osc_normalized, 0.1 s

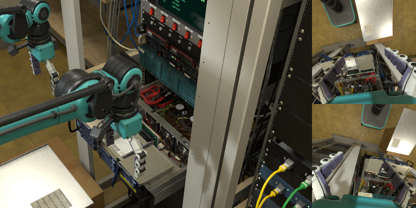R 472 -114 343, 0 0 -100, 0 100 0, 116. L 480 327 296, 0 0 -100, 0 100 0, 116. Camera 78 -712 1125, 48 59 -64, 79 -61 3

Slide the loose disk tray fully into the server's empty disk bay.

[0.002, 0.002, -0.003, 0.001, 0.001, -0.001, -1.00, 0.002, 0.000, 0.002, -0.001, 0.000, 0.000, -0.84]
